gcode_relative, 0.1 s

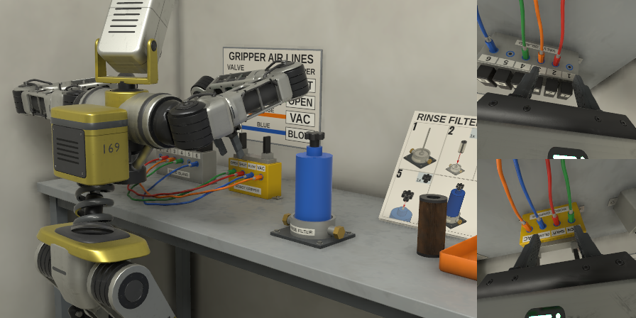R 419 34 131, 48 1 -88, -1 100 0, 60. L 417 382 131, 50 -1 -87, 0 100 -1, 60. Base. Camera -928 -1357 475, 69 70 -18, 71 -70 0

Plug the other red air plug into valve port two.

T1 G91 G1 X-8.5 Y-0.3 Z16.2
T2 G91 G1 X-7.9 Y0.0 Z15.8
